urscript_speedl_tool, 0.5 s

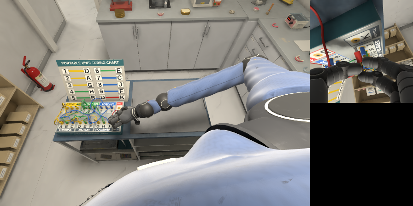R -249 788 377, -79 60 11, -33 -27 -90, 0, tips 0 -10 160, 15 10 161, -15 4 159. Base. Head -25 58. Camera 905, 0 85 52, 100 0 0

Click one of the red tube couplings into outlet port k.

speedl(in_tool([0.024, -0.002, 0.038, 0.00, 0.00, 0.00]), a=5)
rq_move(254)
set_thumb([0.000, 0.000, 0.000])
set_index([0.000, 0.000, 0.000])
set_middle([0.000, 0.000, 0.000])
set_base([0.000, 0.000, 0.000])
set_head([0.00, 0.00])
